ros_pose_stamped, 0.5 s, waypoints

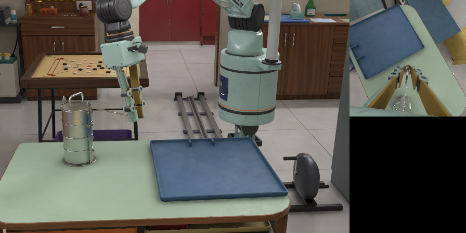R 718 779 230, -16 16 -97, 70 71 0, 25. Base. Camera 995 2351 785, -24 -91 -34, -97 25 1
pose: {position: {x: 0.7182, y: 0.7793, z: 0.2300}, orientation: {x: -0.377, y: -0.919, z: -0.045, w: 0.108}}
gripper: {position: 0.0247}
base: {forward: 0.0000, left: 0.0000, turn_left: 0.000}

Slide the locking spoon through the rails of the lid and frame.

pose: {position: {x: 0.7308, y: 0.7659, z: 0.2301}, orientation: {x: -0.379, y: -0.919, z: -0.043, w: 0.103}}
gripper: {position: 0.0000}
base: {forward: 0.0001, left: 0.0002, turn_left: 0.000}
